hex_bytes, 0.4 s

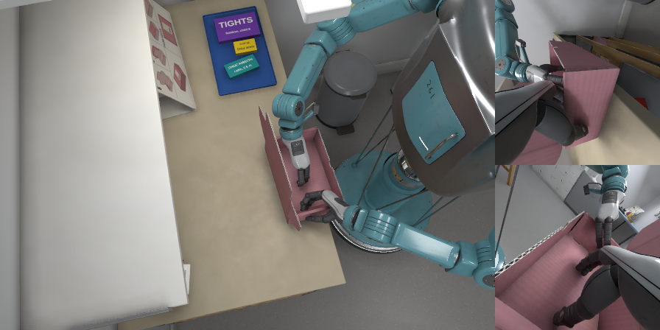R 128 1119 415, 0 100 -1, 24 -1 -97, 82, tips 16 -2 125, 21 95 125, 4 94 125. L 148 1090 262, -69 70 -17, 25 1 -97, 13, tips 13 -35 123, 19 -65 125, 4 -62 124. Base. Camera 1135, -2 94 35, 100 2 0

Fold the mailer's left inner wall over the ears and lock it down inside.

8008008008008008002458008008008008008008008008007E48007E0800800800FFF800800800800800800800800800800800800
